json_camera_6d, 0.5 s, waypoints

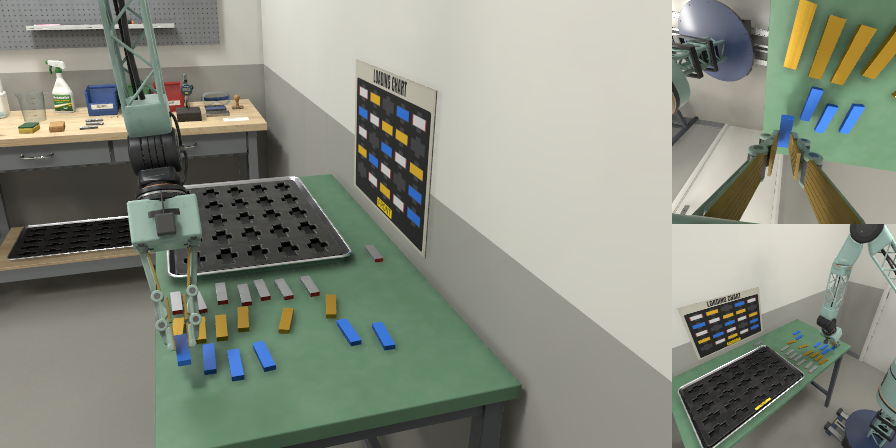R -269 193 992, 19 96 -19, 95 -13 29, 21. Base. Camera 651, 0 -92 -39
{"arm": {"position": [-0.269, 0.193, 0.992], "rotation": [-0.257, 0.234, 0.938, 0.948, -0.129, 0.292], "gripper": 0.021}, "base": [0.000, 0.000, 0.000]}

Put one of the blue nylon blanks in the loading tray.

{"arm": {"position": [-0.304, 0.119, 1.171], "rotation": [-0.247, 0.228, 0.942, 0.953, -0.119, 0.279], "gripper": 0.010}, "base": [0.000, 0.000, 0.000]}
